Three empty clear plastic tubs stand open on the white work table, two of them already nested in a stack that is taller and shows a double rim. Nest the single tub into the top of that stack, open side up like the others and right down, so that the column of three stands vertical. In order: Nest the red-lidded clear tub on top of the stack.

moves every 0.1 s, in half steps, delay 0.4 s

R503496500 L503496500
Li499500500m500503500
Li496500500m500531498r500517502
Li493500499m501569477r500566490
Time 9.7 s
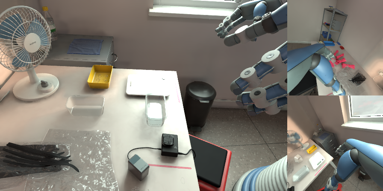C542 R616599479448568449447521582154t526483696i537667699m507668700r478668694e760489508 L552552338428567517520497598154t526517696i537333699m507332700r478331694e602468265

Li492500499m503585440r502593454
Li494499499m503560433r504578417
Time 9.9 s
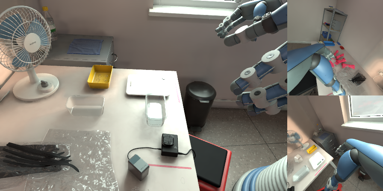C542 R616599479448568449447521582154t526483696i537667699m507668700r478668694e760489508 L552552338428567517520497598154t526517696i537333699m507332700r478331694e602468265

Lm503525453r504535427
Li499500500m501506482
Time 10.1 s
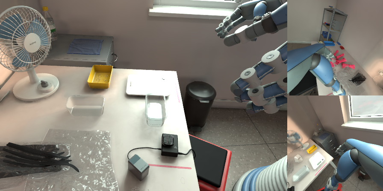C542 R616599479448568448447521582154t526483696i537667699m507668700r478668694e759488508 L552552338428567517520497598148t526517696i534333698m507353699r478343695e602468265

Lm500502490
Lm500500493
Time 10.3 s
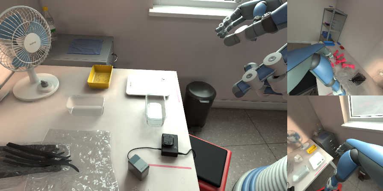C542 R616599479448568449447521582154t526483696i537667699m507668700r478668694e759488508 L552552338428567517520497598116t526517696i529333698m509418657r479418664e602468265

L504498498
Re493502496 L506504500e495506509
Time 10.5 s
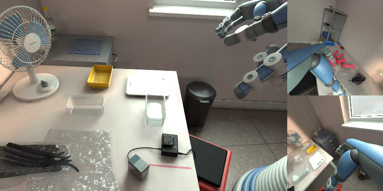C542 R616599479448568449447521582154t526483696i537667699m507668700r478668694e759488508 L552552338428567517520497598111t526518696i527332697m510429628r482436612e602468265

Re494502492 L506512500e495516509
Re495500485 L503522500e496526510
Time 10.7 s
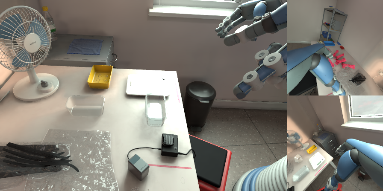C542 R616599479448568449447521582154t526483696i537667699m507668700r478668694e759488508 L552552338428567517520497598110t526518696i527333697m510430623r482436607e602468265

R504496498e496498478 L503532500e496536510
Re494496471 L503538500e498542509
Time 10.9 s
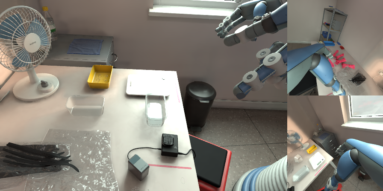C542 R616599479448568449447521582154t526483696i537667699m507668700r478668694e759488508 L552552338428567517520497598111t526518696i527333697m511430620r482436607e602468265

Re495494466 L503544500e496548507
Re494494459 L504548498e495552509
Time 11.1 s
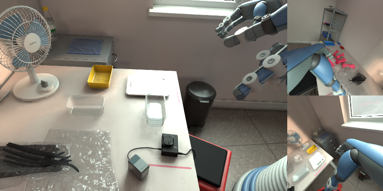C542 R616599479448568449447521582154t526483696i537667699m507668700r478668694e760489508 L552554338428567517520497598111t526518696i527333697m511430620r482436607e602469265

Re493494456 L503550500e495554509
Re492494452 L503552500e496556507
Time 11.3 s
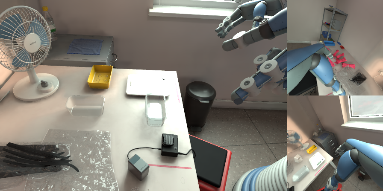C542 R616599479448568449447521582154t526483696i537667699m507668700r478668694e760489506 L552557338428567517520497598111t526518696i527333697m511430620r482436607e602471265

Re490492451 L503550500e496554507
Re489492450 L504546501e497550506
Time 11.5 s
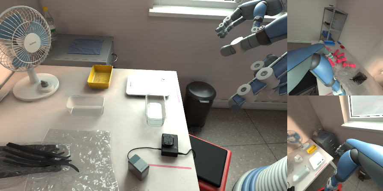C542 R616599479448568448447521582154t526483696i537667699m507668700r478668694e760488504 L552560338428567517520497598111t526518696i527333697m511430620r482436607e602475265

R503498500e488494454 L506538500e497544506
Re487496461 L506530500e497536506
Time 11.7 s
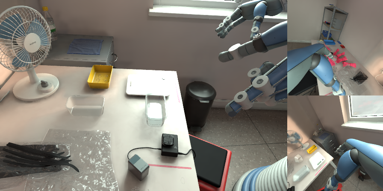C542 R616599479448568448447522582154t526483696i537667699m507668700r478668694e761488501 L552565338428567517520497598111t526518696i527333697m511430620r482436607e602479265

Re487496470 L504522498e495528506
L503512500e495518506
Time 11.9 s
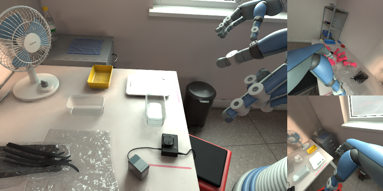C542 R616599479448568448447522582154t526483696i537667699m507668700r478668694e761488498 L552569338428567517520497598111t526518696i527333697m511430620r482436607e602483265

hold
hold
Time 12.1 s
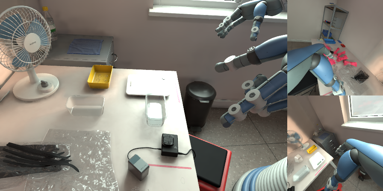C542 R616599479448568448447522582154t526483696i537667699m507668700r478668694e761487494 L552572338428567517520497598111t526518696i527333697m511430620r482436607e602487265

hold
L484500515493510502500t500498501i500502501
